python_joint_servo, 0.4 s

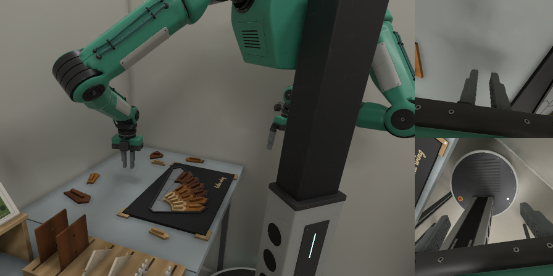R joints -40 3 -18 132 0 -91 9, 177 -131 179, -3 15 -99, 12 -98 -16, 110. L joints -1 54 -36 93 47 -63 0, 380 440 72, -1 0 -100, -44 -90 0, 19. Torso joints 945. Base. Camera -623 543 561, 86 -38 -34, -38 -92 7
right.servo_j([-0.706, 0.058, -0.314, 2.309, -0.002, -1.597, 0.159])
right.gripper.move(0.110)
left.servo_j([-0.011, 0.945, -0.631, 1.628, 0.813, -1.107, 0.003])
left.gripper.move(0.019)
torso.move(0.945)
base.move(0.000, 0.000, 0.000)

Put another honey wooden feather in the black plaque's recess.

right.servo_j([-0.707, 0.059, -0.313, 2.309, -0.001, -1.596, 0.159])
left.servo_j([0.021, 0.994, -0.557, 1.398, 0.996, -1.033, -0.145])
